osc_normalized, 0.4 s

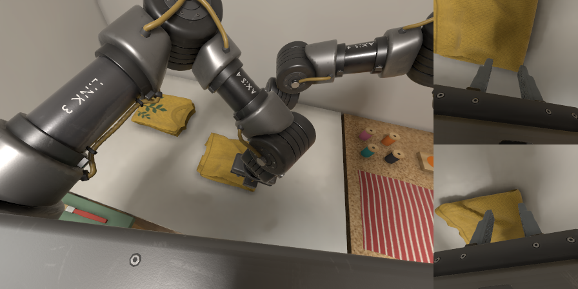R 497 -94 79, 1 9 -100, -23 -97 -9, 43. L 359 -63 76, 24 4 -97, -22 -97 -9, 44. Base. Head 6 57. Camera 120 7 609, 54 6 -84, 10 -99 0

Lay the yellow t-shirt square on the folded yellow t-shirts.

[-0.019, -0.090, -0.038, 0.000, 0.000, 0.000, 0.22, -0.013, -0.074, -0.037, 0.003, 0.002, -0.014, 0.20, 0.000, 0.000, 0.000, 0.000, 0.000]
